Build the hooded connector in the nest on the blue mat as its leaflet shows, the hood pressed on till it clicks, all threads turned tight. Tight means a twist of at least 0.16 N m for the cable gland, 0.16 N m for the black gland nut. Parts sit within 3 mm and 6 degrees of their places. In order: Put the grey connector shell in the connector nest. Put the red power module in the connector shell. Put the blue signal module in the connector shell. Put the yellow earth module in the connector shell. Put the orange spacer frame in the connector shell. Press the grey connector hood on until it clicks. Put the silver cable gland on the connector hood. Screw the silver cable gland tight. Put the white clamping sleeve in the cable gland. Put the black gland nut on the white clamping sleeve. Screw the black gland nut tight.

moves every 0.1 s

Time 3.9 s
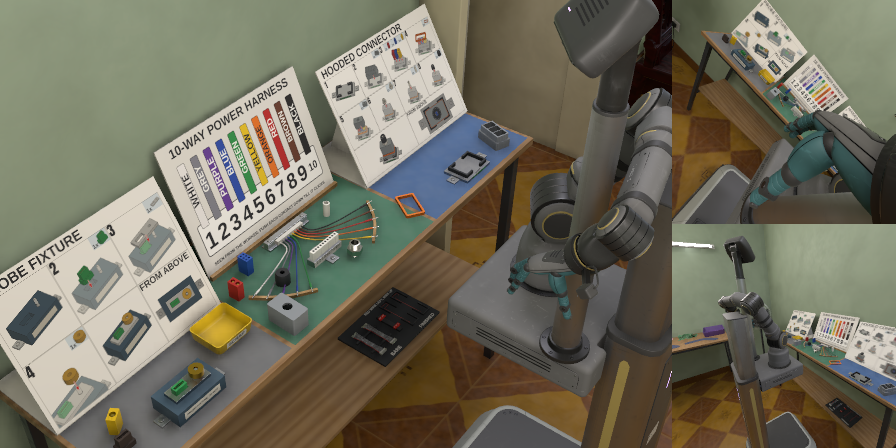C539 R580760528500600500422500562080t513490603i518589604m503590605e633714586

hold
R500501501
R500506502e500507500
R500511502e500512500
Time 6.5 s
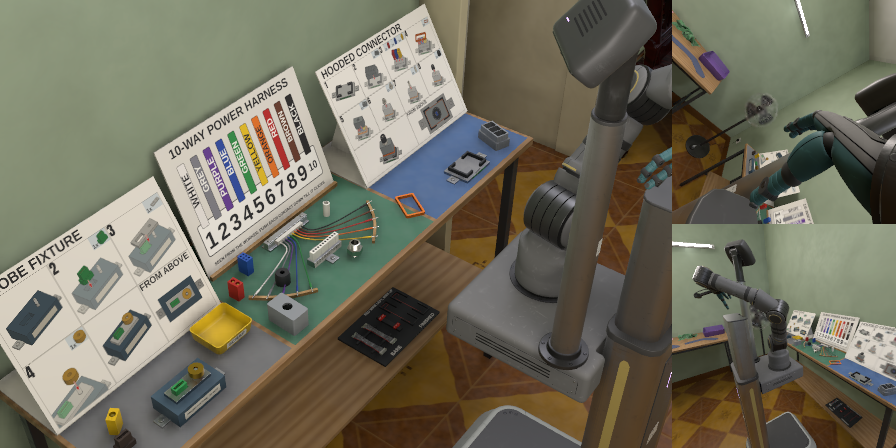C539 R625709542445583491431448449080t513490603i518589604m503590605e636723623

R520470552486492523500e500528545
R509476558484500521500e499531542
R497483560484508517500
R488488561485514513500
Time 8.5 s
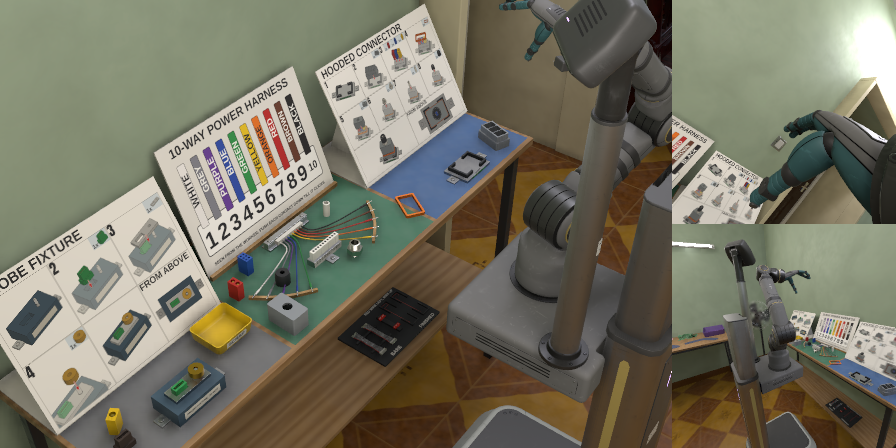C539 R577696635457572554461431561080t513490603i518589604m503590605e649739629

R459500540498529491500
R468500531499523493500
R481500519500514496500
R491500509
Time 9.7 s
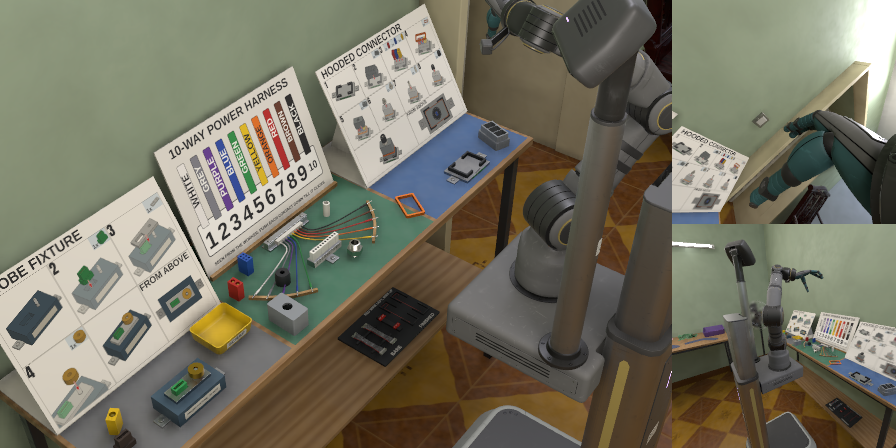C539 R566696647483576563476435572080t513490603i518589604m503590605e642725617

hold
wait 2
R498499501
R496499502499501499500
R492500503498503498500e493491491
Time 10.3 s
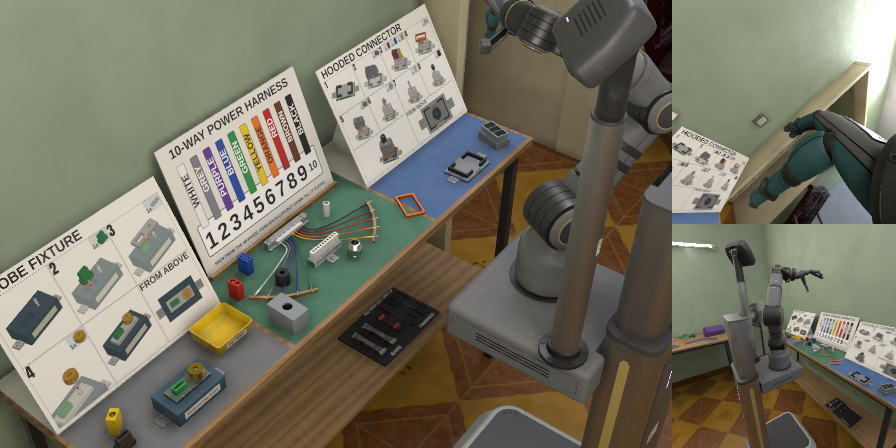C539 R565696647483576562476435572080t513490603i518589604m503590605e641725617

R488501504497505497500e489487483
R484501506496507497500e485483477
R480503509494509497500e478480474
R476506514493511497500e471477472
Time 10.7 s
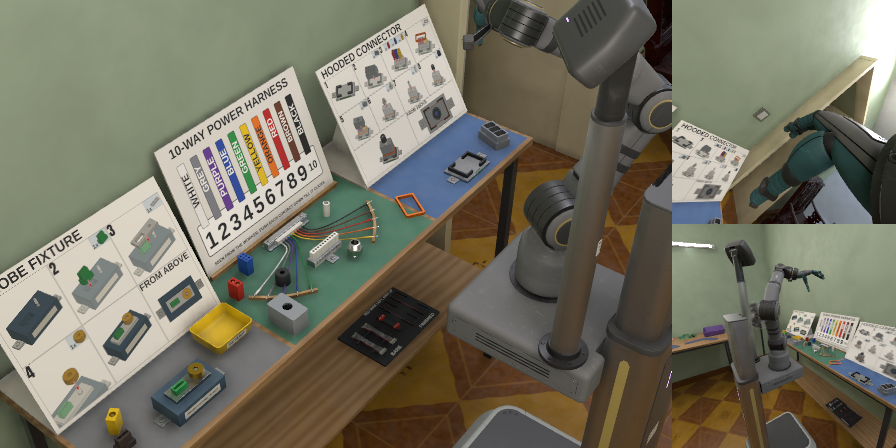C539 R560696649491580560479440577080t513490603i518589604m503590605e636719610

R472510521492513497500e463477472
R469514528491515497500e455477475
R469519538490517498500e447479480
R471526548489519499500e441483488
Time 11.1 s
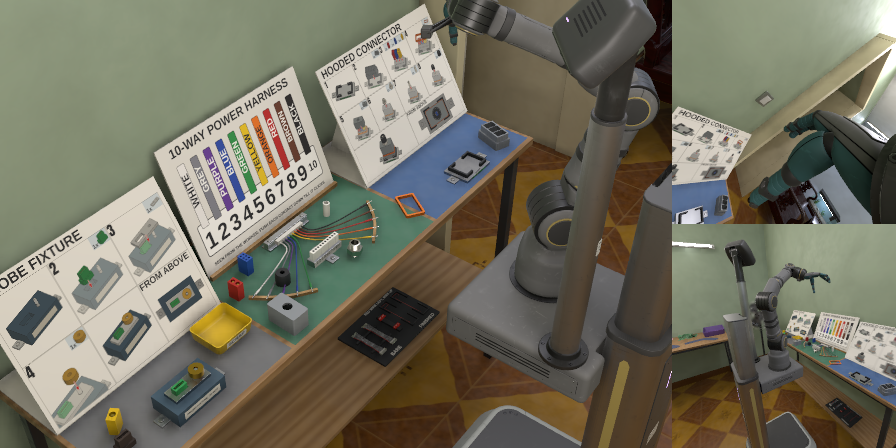C539 R550701657504586551492450586080t513490603i518589604m503590605e621711600

R475533559488521500500e436488497
R481541570488522501500e434494509
R490548579488523503500
R501555586489524505500
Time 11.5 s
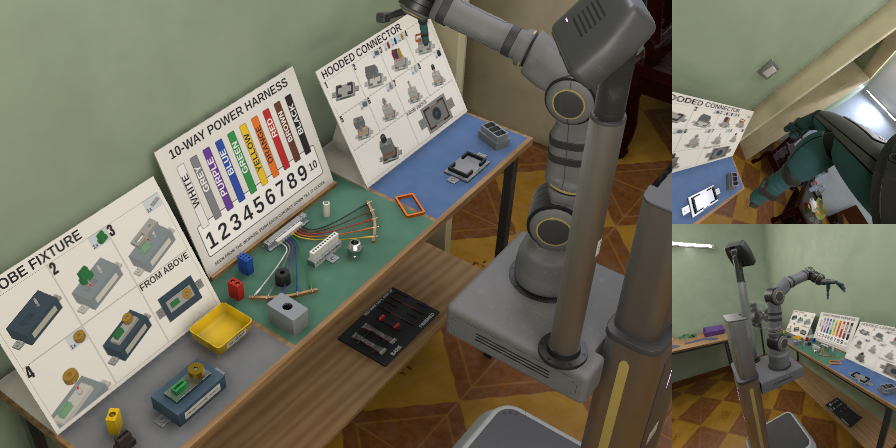C539 R543715679515593534517464592080t513490603i518589604m503590605e598708602

R514561590489525506500e448513543
R527566591490525507500e458520552
R540570589491525508500e470525558
R551572583493524509500e481529559
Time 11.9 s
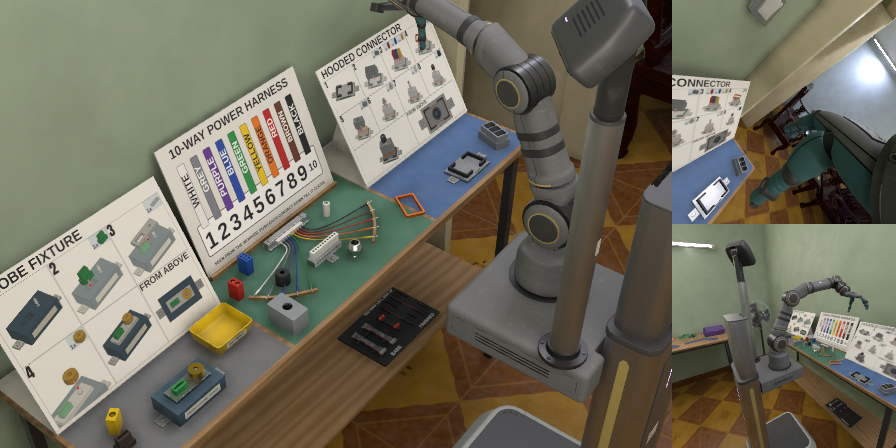C539 R550738710516597515547479586080t513490603i518589604m503590605e581715619

R559572575494524509500e491532558
R564571565495522508500
R566568555496521508500
R564562544497518507500
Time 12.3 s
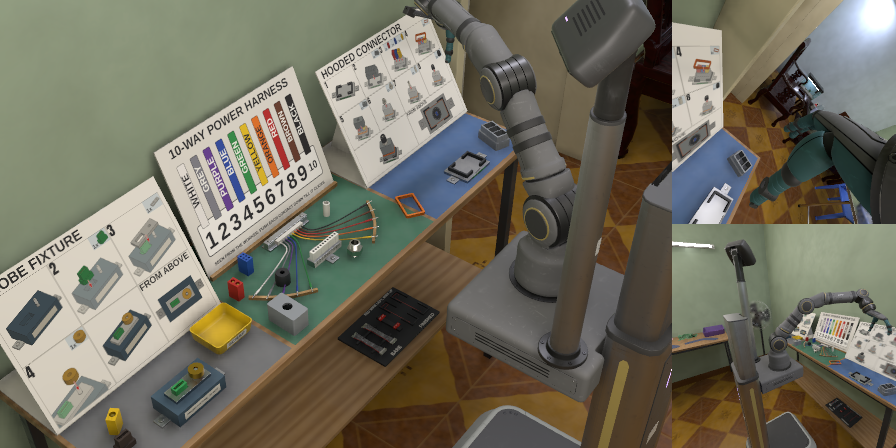C539 R571764735509600504571491570080t513490603i518589604m503590605e579727640

R559555534498516507500
R551546525499513506500
R541537517499511504500
R530527511499508503500
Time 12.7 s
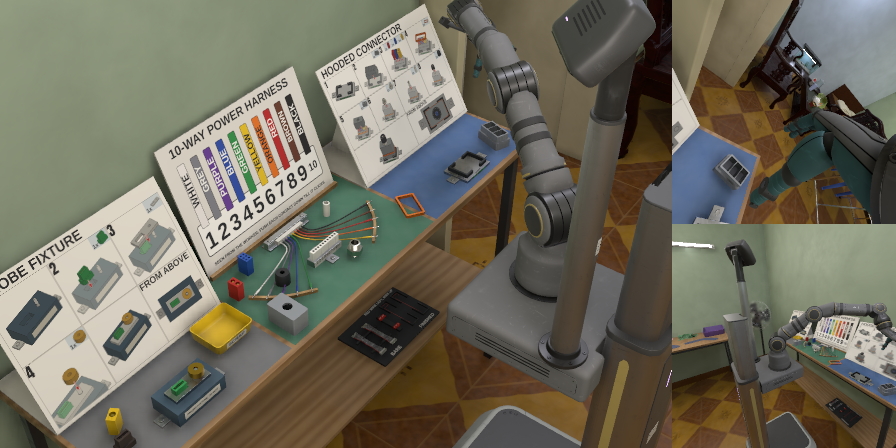C539 R590781745502600500583499556080t513490603i518589604m503590605e584736651

R518516506
R509507503
hold
hold
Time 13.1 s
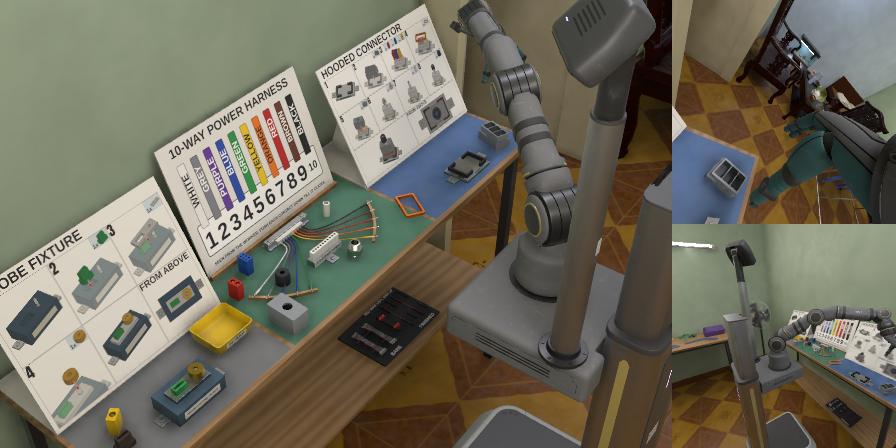C539 R595786747500600500585500553080t513490603i518589604m503590605e586739653

hold
R499500500
R499504500e500504500
R499511500e500512500
R500520500e500520500
R500528500e499524499
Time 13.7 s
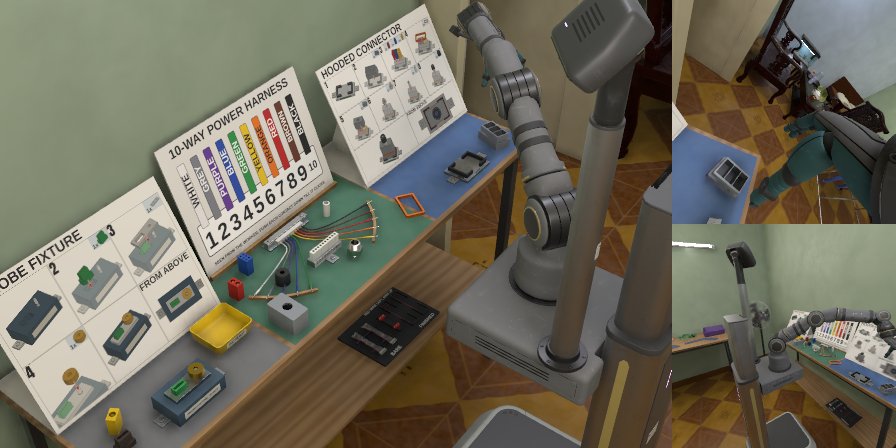C539 R595789747500600500585500553080t513490603i518589604m503590605e586742653

R500529500e499525499
R500528500e499525500
R500525500e500524500
R500524500e500523500
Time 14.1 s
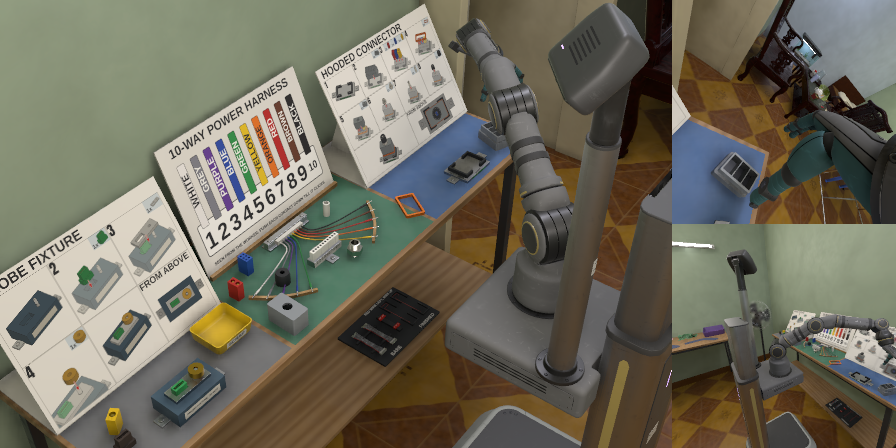C539 R595800747500600500585500553080t513490603i518589604m503590605e586751653

R500522500e500522500
R500521500e500522499
R499521500e500522499
R499521500e500522500
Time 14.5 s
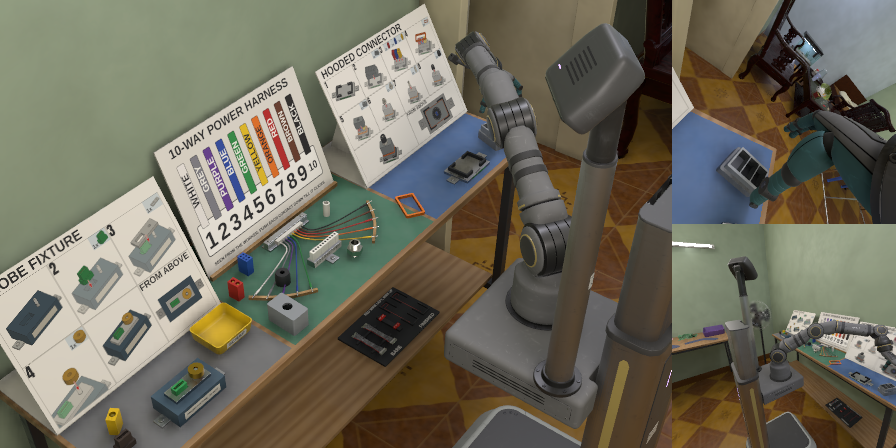C539 R595808747500600500585500553080t513490603i518589604m503590605e586759653

R500516500e501522500
R500509500e501517500
hold
hold
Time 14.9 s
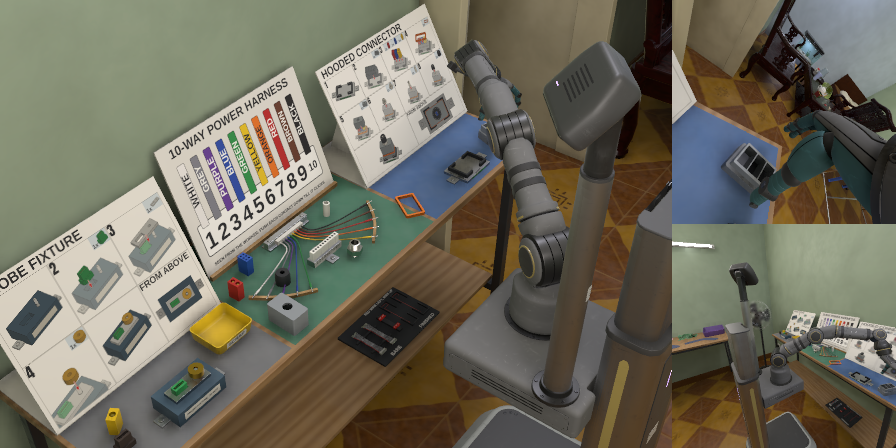C539 R595812747500600500585500553080t513490603i518589604m503590605e586765653

R500500500
hold
hold
R499507499501501500500t500502501i500498501m500497500
R498515498t500505501i500495501m500495500
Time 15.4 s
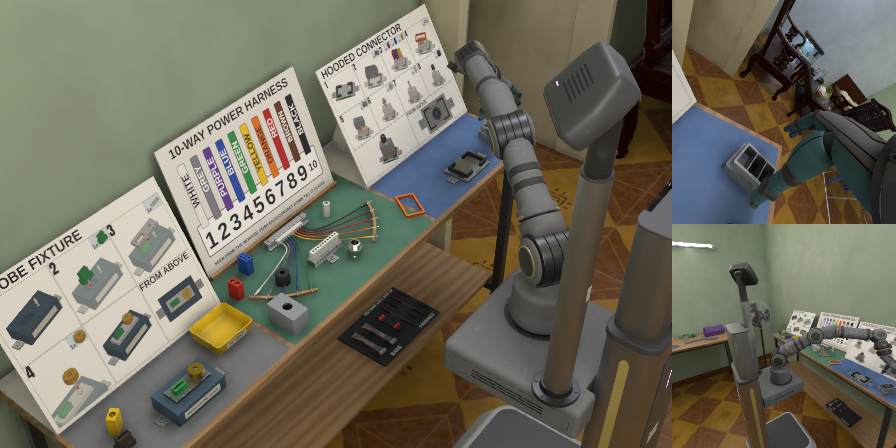C539 R595812747500600500585500553080t513490603i518589604m503589605e586765653

R498526498m500495500
R498532499t500506500i500495500m500495500
R499534500t500506500i500495500m500495500
R500532500t500506500i500495500m500495500
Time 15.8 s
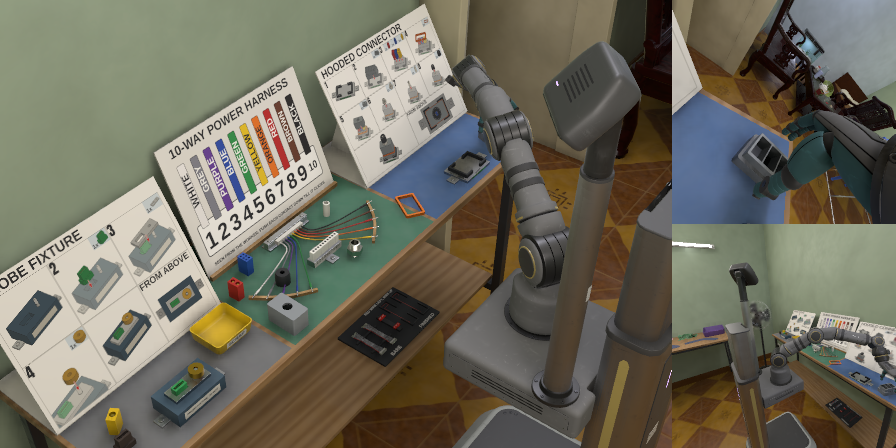C539 R594823746500600500585500552072t513497604i518581605m503582605e584766653

R500524500t500506500i500495500m500495500
R500516500t500506500i500495500m500495500
R500507500t500506500i500495500m500495500
Rt500506500i500495500m500495500
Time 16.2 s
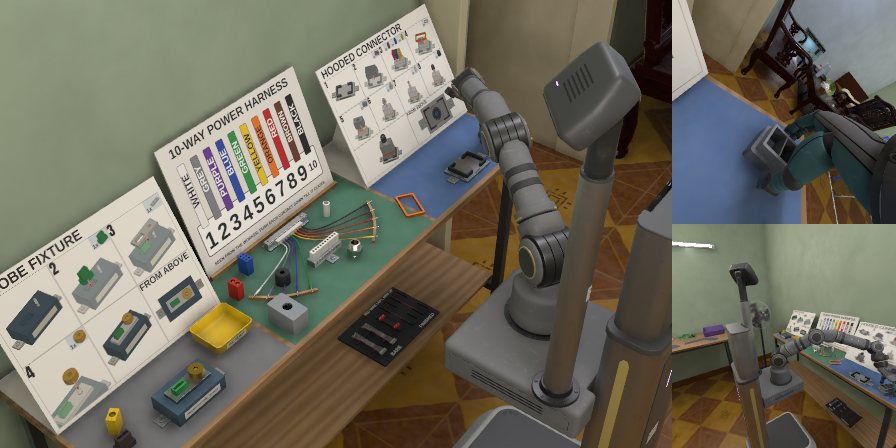C539 R594830746500600500585500552059t513504604i518575605m504576605e583767654

Rt500505500i500495500m500495500
Rt500505500i500495500m500495500
Rt500505500i500495500m500495500
Rt500505500i500495500m500495500
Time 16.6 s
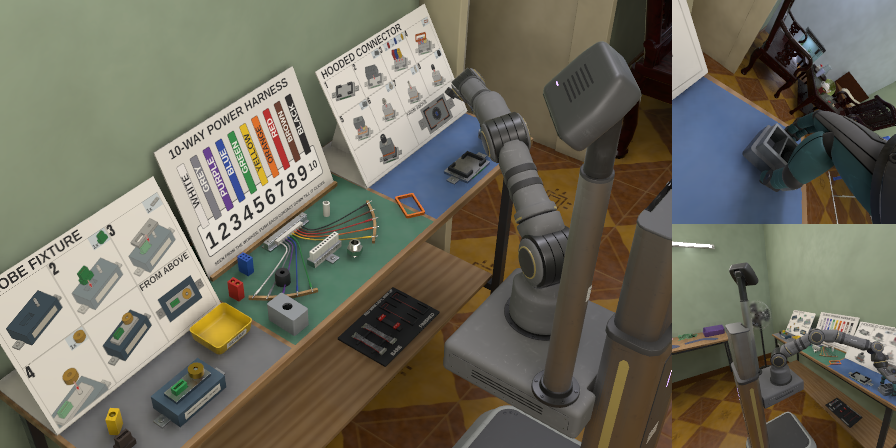C539 R594830746500600501585500552047t513510604i518569605m504570605e583767654

Rt500499500i500495500m500495500
R500500500i500495500m500495500
Ri501500500m500495500
Ri500501500m500495500
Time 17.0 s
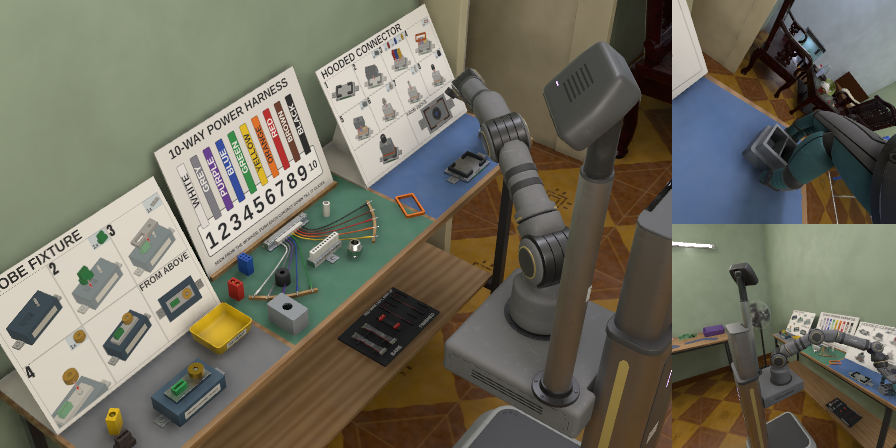C539 R594830746500600501585500552043t513509604i518565605m504565605e583767654

Rt500502500i500499500m500499500
Rt500509499i500494499m500498499
Rt501517498i500489498m500496498
Rt501520497i499488498m500494498
hold
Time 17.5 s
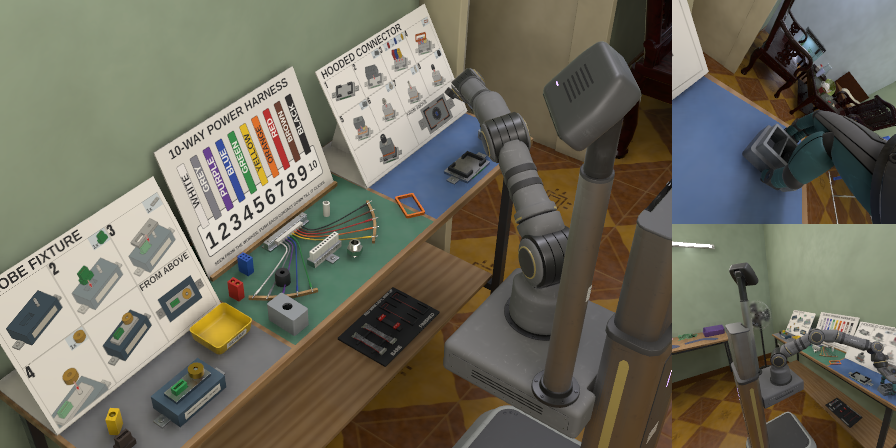C539 R594830746500600500585500552039t513512604i517563605m504564605e583767654

Rt501520497i499487498m500493499
hold
hold
Rm500493498
hold
R501500499
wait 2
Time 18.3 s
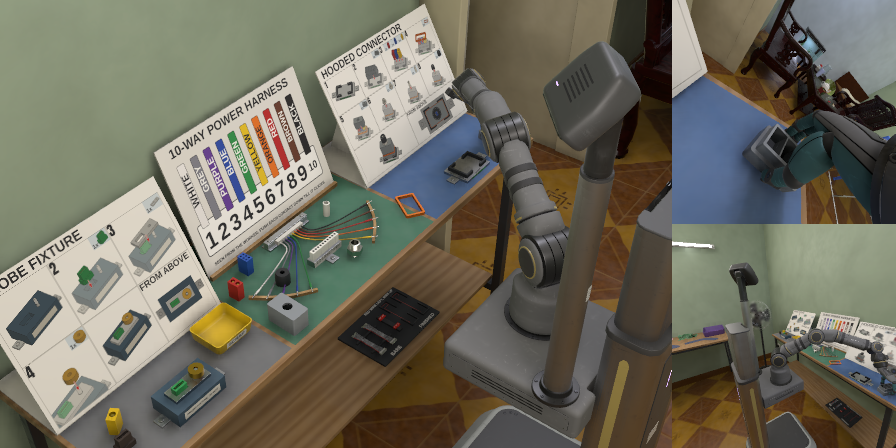C539 R595830746500600501585500552039t513512605i517563605m503563605e583767653

hold
R499490499500498500500
R497480497500494500500
R493471491500483501500
R489470485500471500500
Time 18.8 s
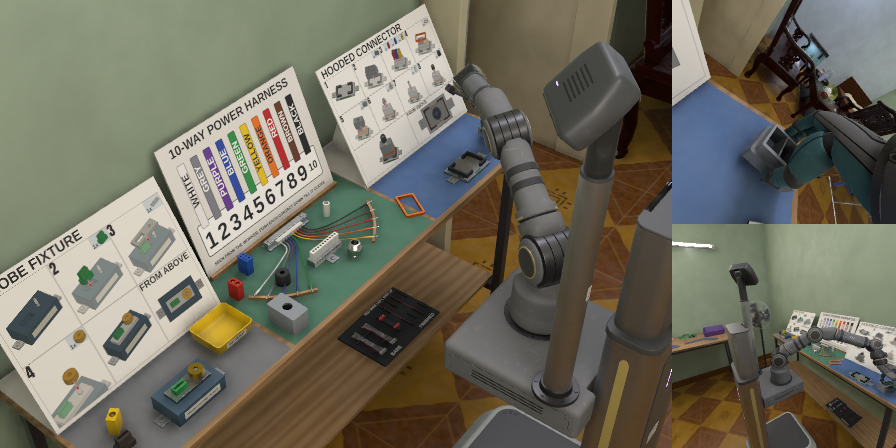C539 R594826745500600500583500556039t513512605i517563605m503563605e584763651

R486475479500462500500
R485480477500458500500
R484486477500456500500
R484489477500455500500
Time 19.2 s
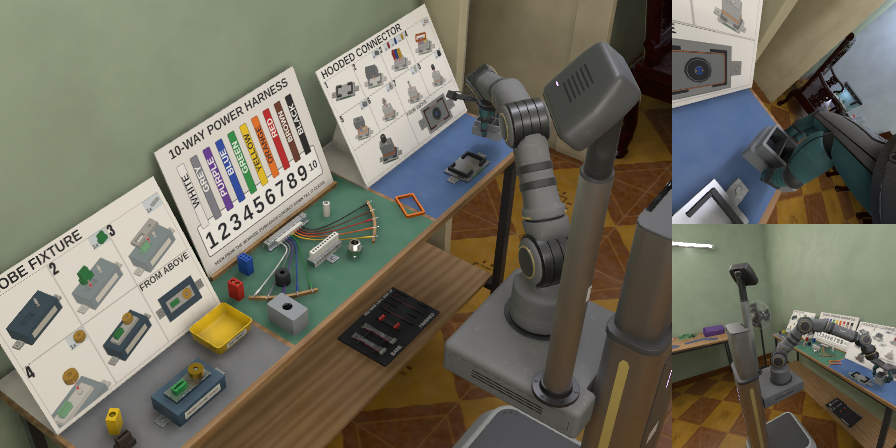C539 R589817737500600500543500590039t513512605i517563605m503563605e590748638

R484492477499455500500
R484494477499455500500
R484496477499455501500
R484499477500455501500
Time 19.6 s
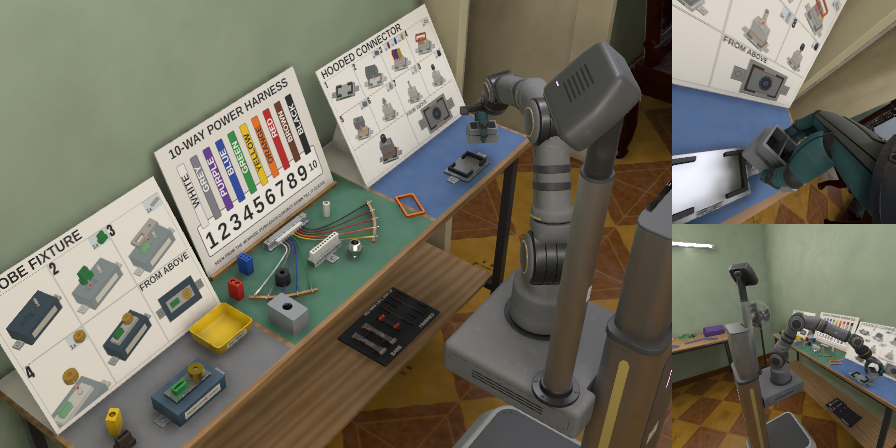C539 R583816729501600500489500599039t513512605i517563605m503563605e600742630

R484502477500455501500e534501497
R484505478500455501500
R485508480499459501500
R487511483499465502500
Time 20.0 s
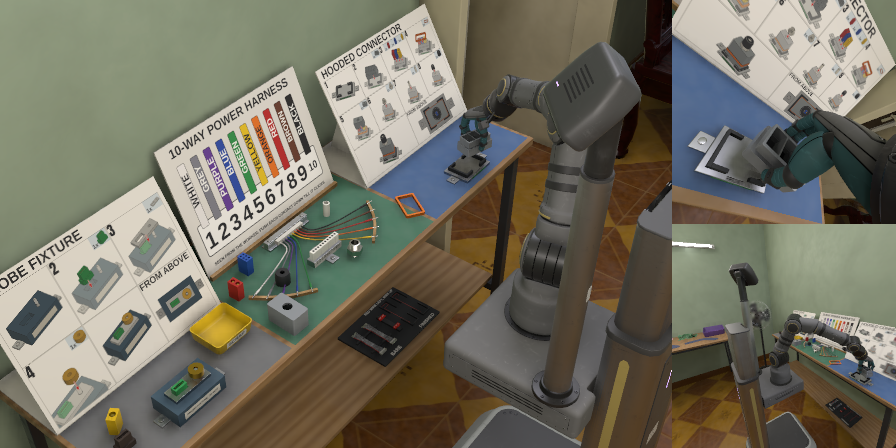C539 R577817720501600500439500579039t513512605i517563605m503563605e611743630

R491515488499475502500
R494516493499485501500
R497512497500493501500
hold
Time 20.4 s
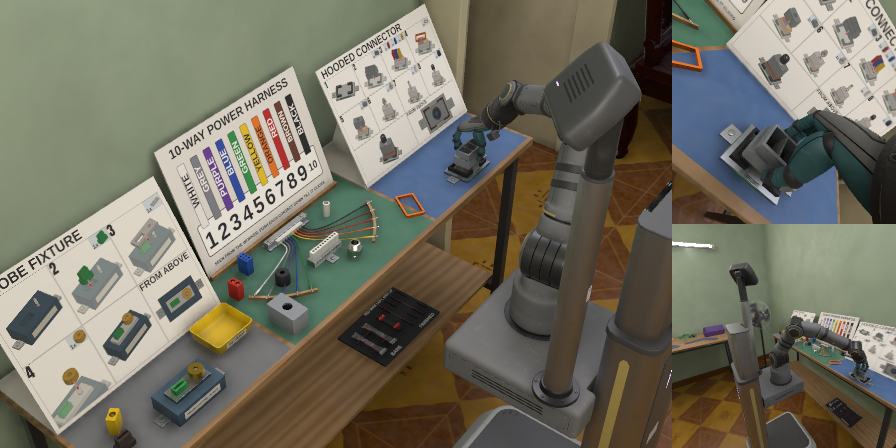C539 R575823717500600500422500563039t513512605i517563605m503563605e616746633

hold
hold
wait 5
Rt500520496
hold
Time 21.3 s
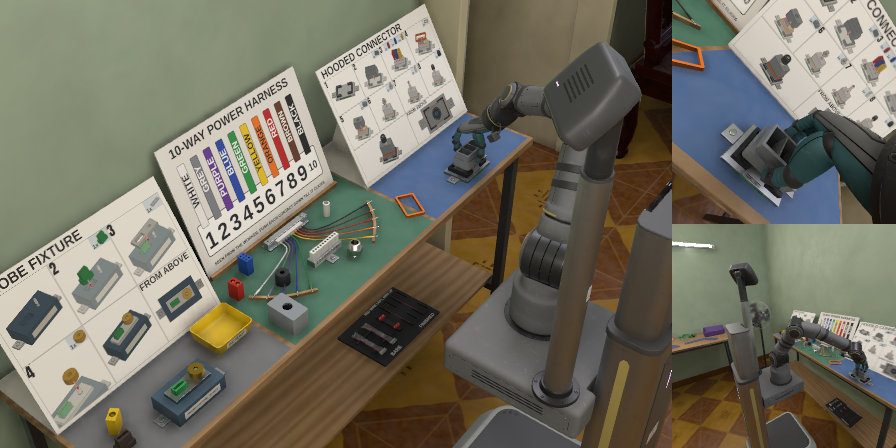C539 R575823717499600500422499562039t513512605i517563605m503563605e617746633

hold
R499500501
R499501502499500500500
R498503502
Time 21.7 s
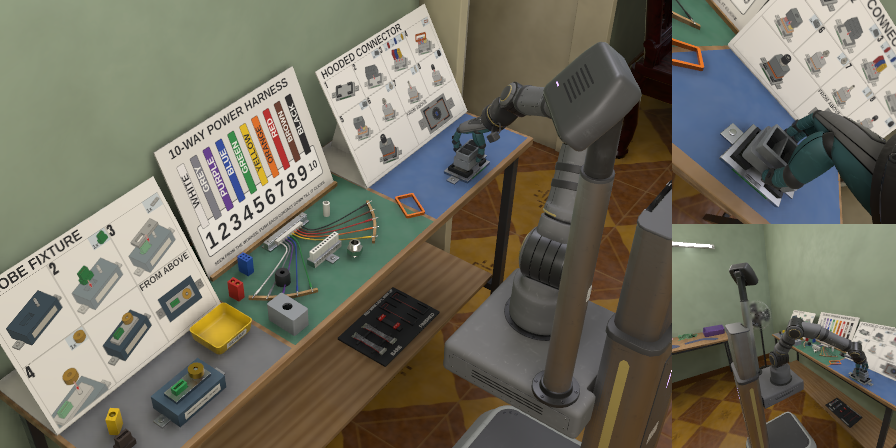C539 R575823717499600500422500562039t512512604i517563605m503563605e617746634

R498504501
R499504501
R499504501
R499503502
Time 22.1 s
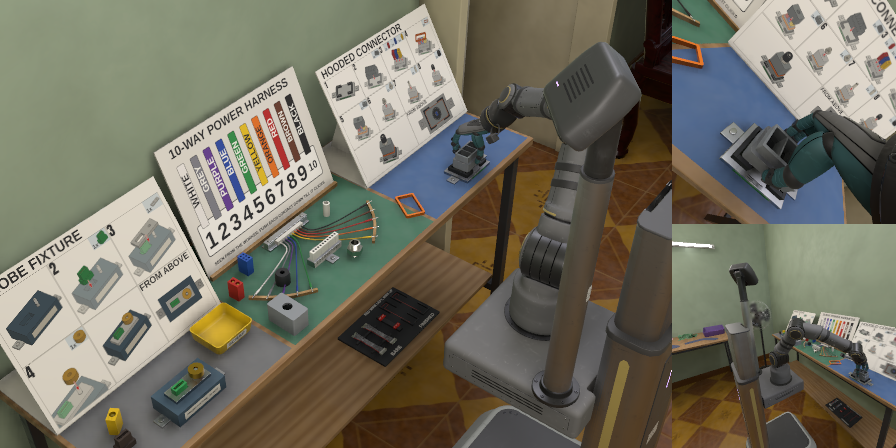C539 R574825718499600499422500562039t512512604i517563605m503563605e617747635

hold
R499500499
R499500498
R500500497
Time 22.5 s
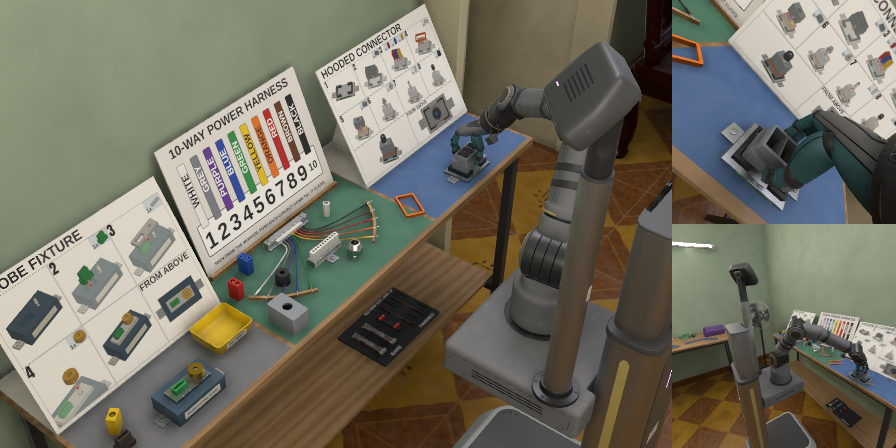C539 R574826717499600499422500562039t512512604i517563605m503563605e617747635

hold
R502499500
hold
R502500501
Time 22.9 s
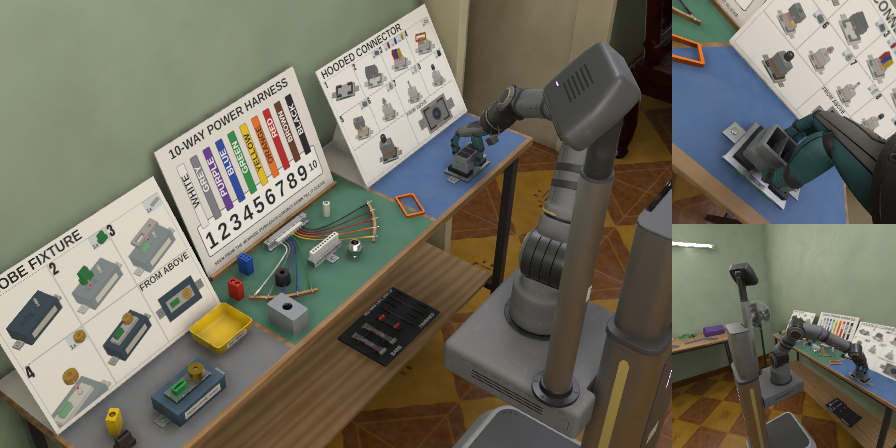C539 R574826717499600499422500562039t512512604i517563606m503564605e617747635

R502500502
R501500502
R500500502
R499500501
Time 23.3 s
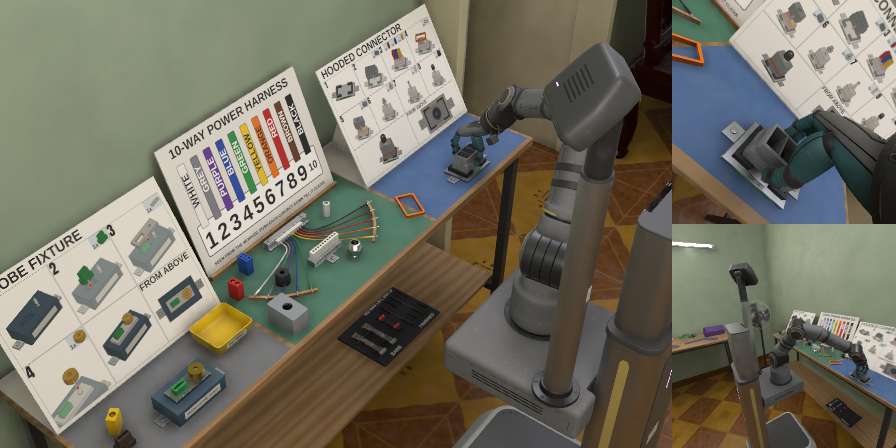C539 R574826718499600499422500562039t512512604i517563606m503564605e617748635

hold
R499500499
hold
hold
R500500500
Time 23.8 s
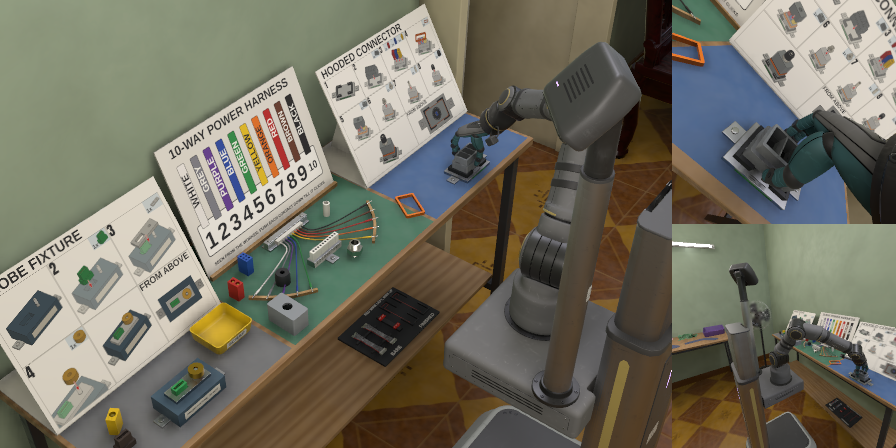C539 R574826717499600499422500562039t512512604i517563606m503564605e617747635

R501501501
R501502501
R500503500
R500504500
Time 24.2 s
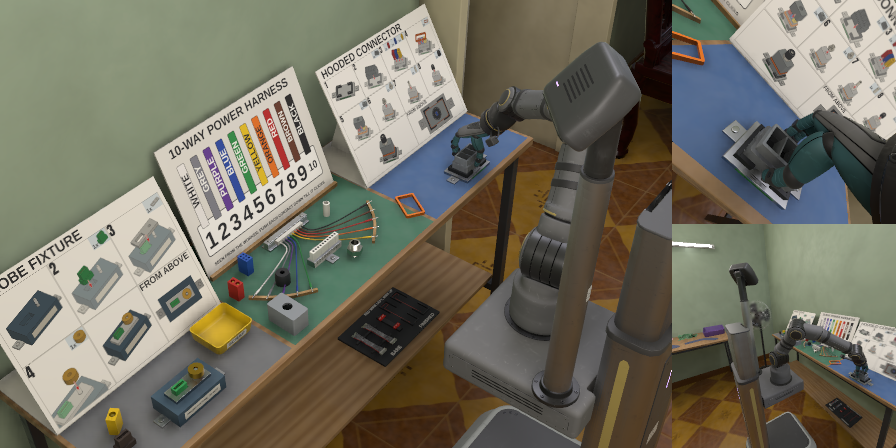C539 R574827717499600499422500562039t512512604i517563606m503564605e617748636

R500504500
hold
hold
R500500500499499500500t501516497i500489497m500495499
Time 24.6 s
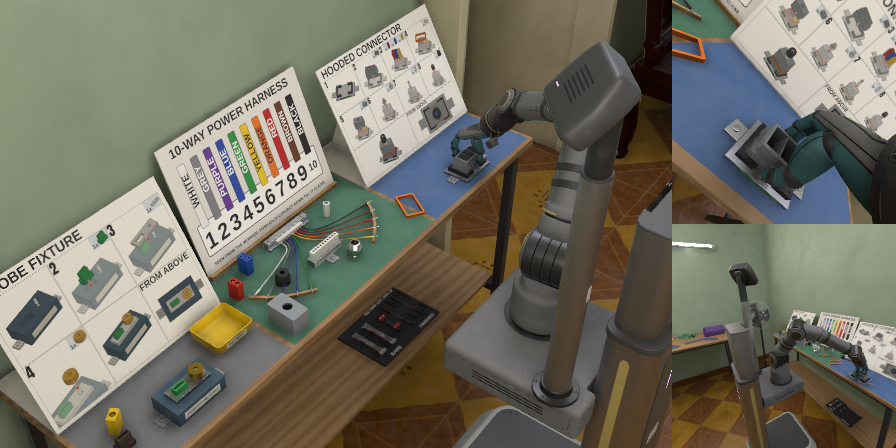C539 R574828717499600499422500562039t512512604i517563606m503564605e617748636

Rt500506500i500496500m500498500
Rt500499500i500501500m500501500
R500498500500500500500t500499500i500501500m500501500
R500492500t500498500i500501500m500502500
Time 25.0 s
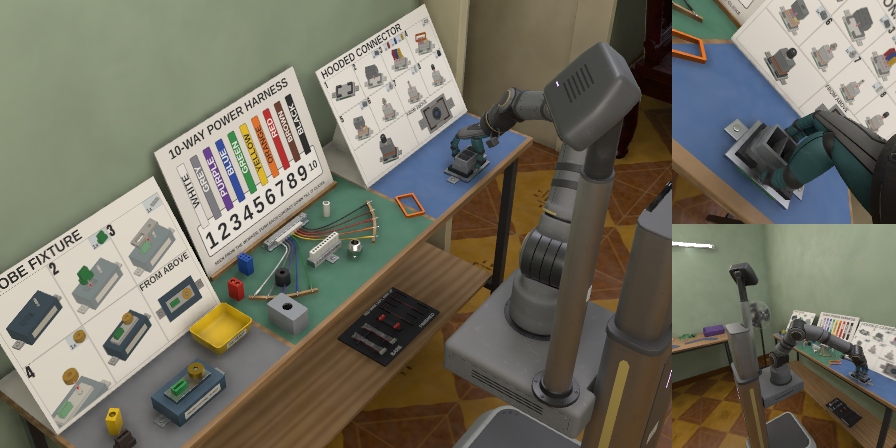C539 R574828717499600499421500562042t512510605i517565606m503565605e617748636

R500485500t500498500i500502500m500502500
R500478500t500495500i500506500m500505500
R499476500t500491500i500511500m500510500
R499482500t500489500i500514500m500513500
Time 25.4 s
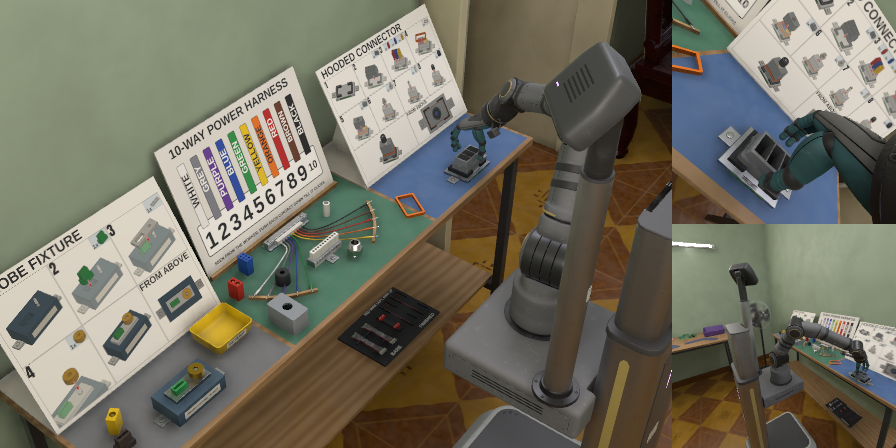C539 R574820717499600499422500562057t512504605i517574606m503573606e616746634

Ri500510500
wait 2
Rt501500500
hold
Rm500495499
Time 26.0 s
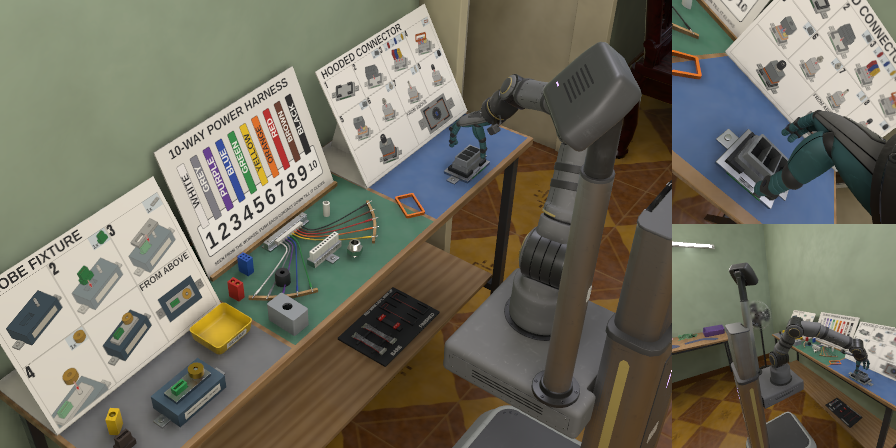C539 R574819717499600499422500562070t513498605i517581606m503580605e616746633

Rt500497500i498504500m500480493
Rt500494499i497506498m501462477
Rt500493499i496506498m502464464
Rt500495499i498504499m500479469
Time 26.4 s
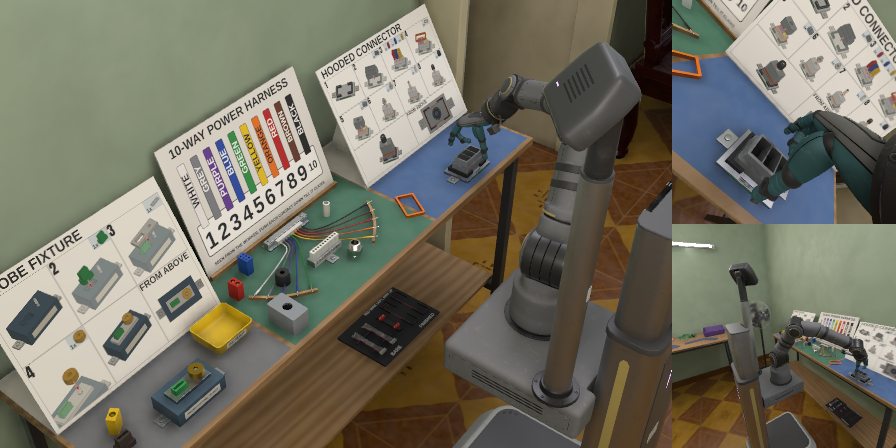C539 R574819717499600499422500562060t513491604i515587604m504540577e616746633

Rt500497499i498503499m500493480
Ri499501500m501498494
Rm501499495
hold
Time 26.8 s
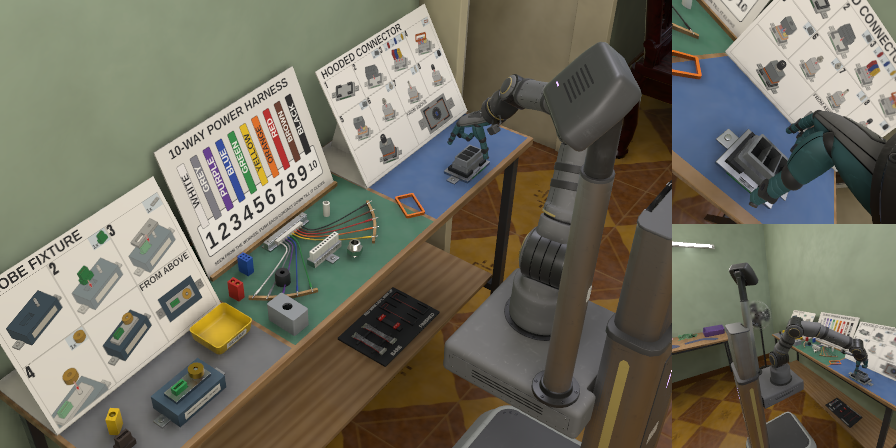C539 R574819717499600499422500562061t513490603i513589604m505537564e616746633

R499499500t500508501i500497501
R492495494t500513501i500492501
R483490487t500509501i500489501
R468489474t500507500i500488500
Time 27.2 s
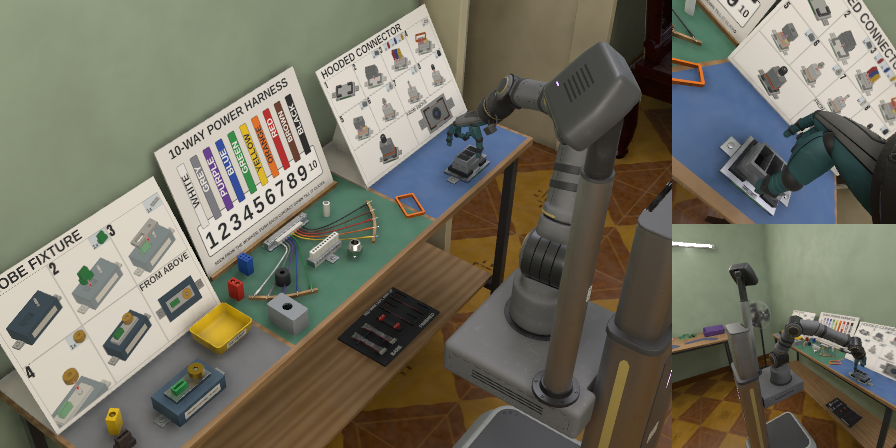C539 R571817715499600499421500562045t513500604i513579605m506537562e615744631

R455490463t500505500i500494500
R445493455500500500500t500505500
R442495453t500502500i500498500
R441496452
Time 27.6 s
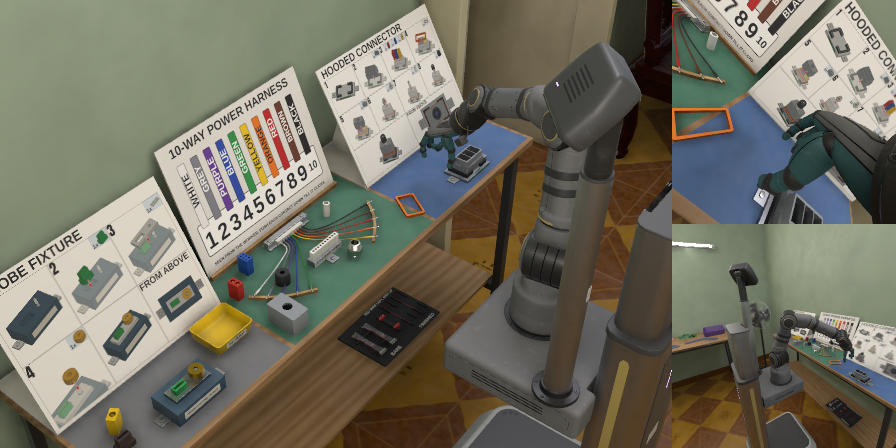C539 R552815699499600499422500562038t513505604i513574605m506537562e606738621

R441497452500500500500i499499500
R441498452
R441498452
R442498452
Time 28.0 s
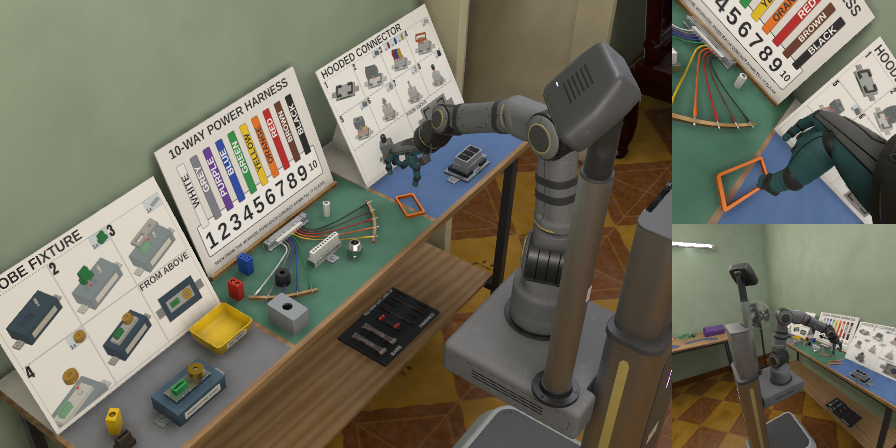C539 R531814681499600499422500562038t513505604i512574605m506537562e598736611

R442498452500500500500
R441499452
R440499452
R441500452
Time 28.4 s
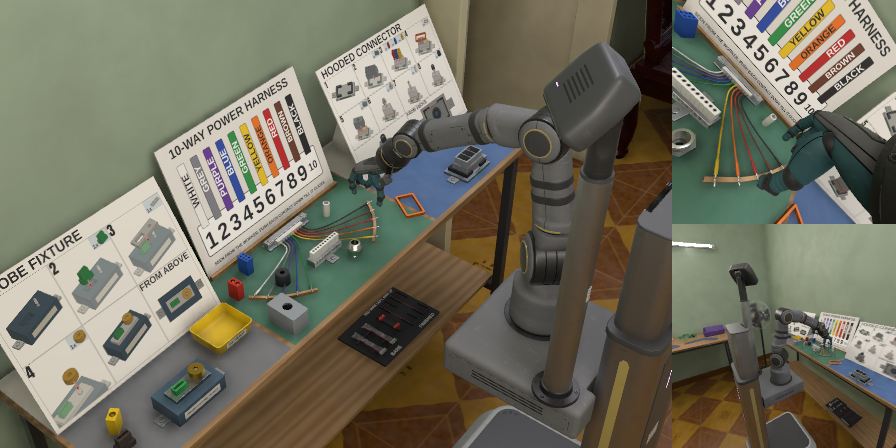C539 R510813664500600500422500562038t513505604i512574605m506537562e594736610

R441500453
R441501453500501500500
R441501452e468512520
R441501452e463516518
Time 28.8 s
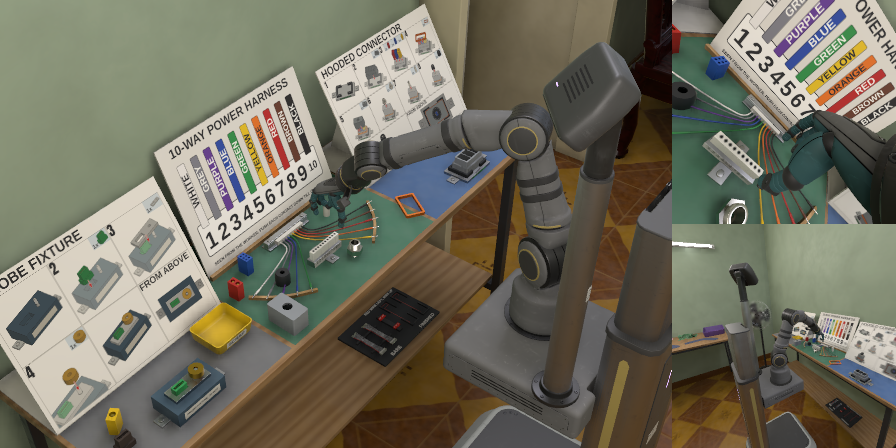C539 R490814646501600500422501563038t513505604i512574605m506537562e585739617

R441501452
R441501452
R442502452
R442503452
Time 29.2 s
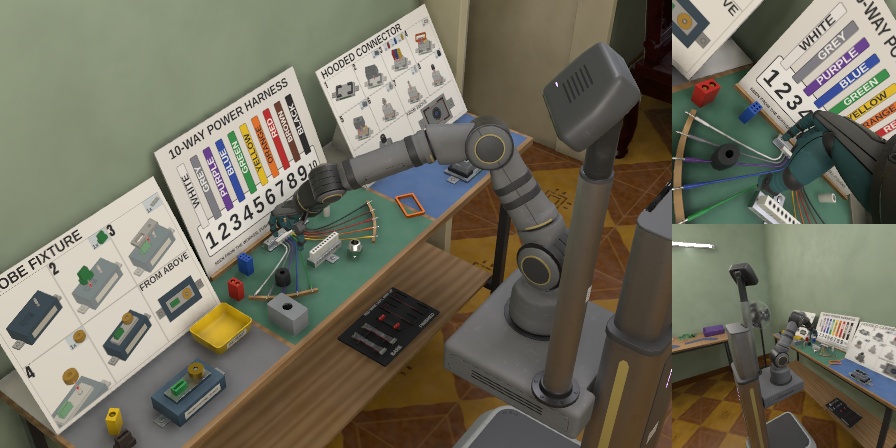C539 R469814629501600500422501563038t513505604i512574605m506537562e569747620

R443504453500501501500
R446505456
R452506461
R464507470
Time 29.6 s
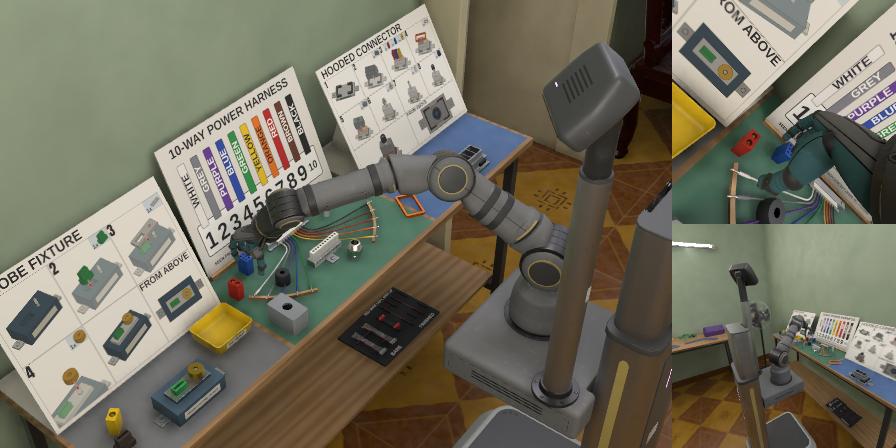C539 R450816613501600500423501564038t513505604i512574605m506537562e551760613

R475507480
R487505490
hold
hold
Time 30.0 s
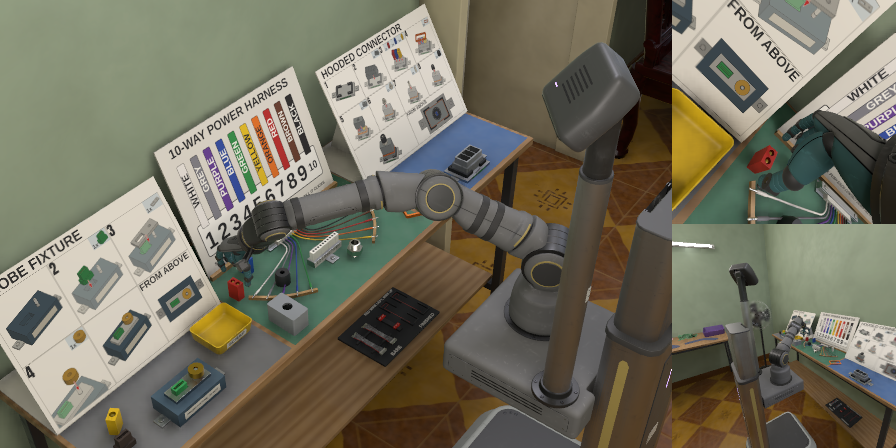C539 R445818609500600500423500564038t513505604i512574605m506537562e544768608

hold
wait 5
R501498501
hold
hold
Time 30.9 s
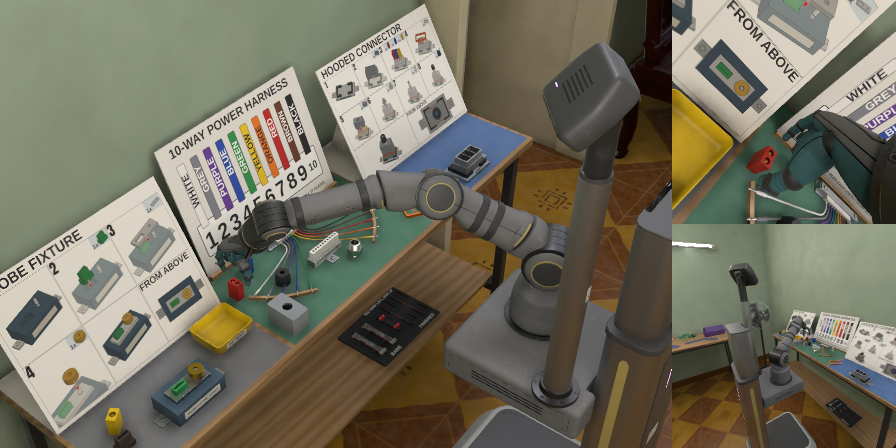C539 R445818609500600500423500564038t513505604i512574605m506537562e545768608

hold
R500504502500499500500t500503500i501496500
R499508504500497500500t500505500i501494500
R499513504i500494500
R499514503500498500500t500505500i500494500
